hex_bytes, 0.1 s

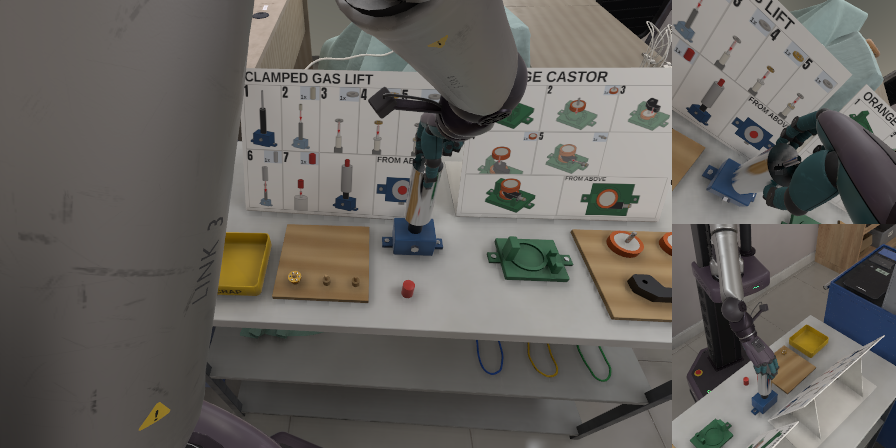R 138 390 461, 0 100 0, 7 0 100, 45, tips 15 15 124, 24 76 125, 6 76 126, -10 40 66, -21 39 59. Camera 594, -3 75 66, 100 3 0

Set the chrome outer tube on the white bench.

800800800800800800B4580183A7F08007E47F98007DB7F6800800800800800800
